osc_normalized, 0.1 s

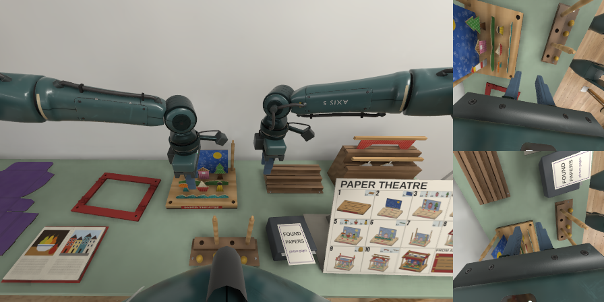R 481 -120 242, 0 -1 -100, -100 0 0, 30. L 427 95 242, 0 0 -100, -100 1 0, 30. Base. Head 0 41. Camera 113 0 626, 75 0 -66, 0 -100 0

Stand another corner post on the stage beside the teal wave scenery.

[0.000, 0.000, 0.000, 0.000, 0.000, 0.000, 0.45, -0.127, -0.074, -0.006, 0.000, 0.000, 0.000, 0.45, 0.000, 0.000, 0.000, 0.000, 0.000]
